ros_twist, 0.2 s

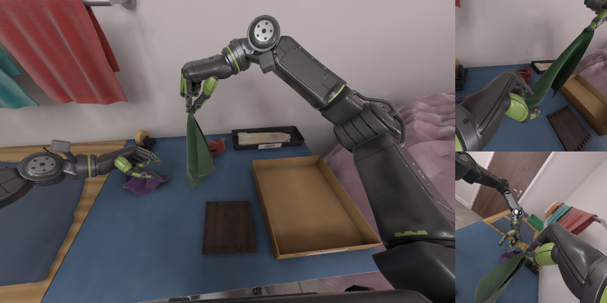R 454 74 1141, -9 42 -91, -15 89 42, 0, tips 12 40 125, 17 49 125, 6 45 63, -10 43 56, -22 42 51. L 399 210 969, -17 -81 -57, -98 20 0, 17, tips 15 -24 124, 15 -68 125, 6 -44 74, -10 -40 66, -22 -39 60. Base. Head -3 46. Camera 103 -2 1344, 69 -4 -72, -5 -100 0

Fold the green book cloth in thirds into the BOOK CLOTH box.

right_twist: {linear: {x: 0.000, y: 0.000, z: 0.000}, angular: {x: 0.00, y: 0.00, z: 0.00}}
right_gripper: {position: 0.000}
right_thumb: {thumb_x: 0.000, thumb_y: 0.000, thumb_z: 0.000}
right_index: {index_x: 0.000, index_y: 0.000, index_z: 0.000}
right_middle: {middle_x: 0.000, middle_y: 0.000, middle_z: 0.000}
right_ring: {ring_x: 0.000, ring_y: 0.000, ring_z: 0.000}
right_little: {little_x: 0.000, little_y: 0.000, little_z: 0.000}
left_twist: {linear: {x: 0.000, y: -0.039, z: -0.012}, angular: {x: -0.04, y: 0.01, z: 0.24}}
left_gripper: {position: 0.012}
left_thumb: {thumb_x: -0.002, thumb_y: -0.005, thumb_z: -0.003}
left_index: {index_x: 0.001, index_y: 0.007, index_z: -0.003}
left_middle: {middle_x: 0.000, middle_y: 0.000, middle_z: 0.000}
left_ring: {ring_x: 0.000, ring_y: 0.000, ring_z: 0.000}
left_little: {little_x: 0.000, little_y: 0.000, little_z: 0.000}
cmd_vel: {linear: {x: 0.000, y: 0.000}, angular: {z: 0.00}}
head: {pan: 0.00, tilt: 0.00}
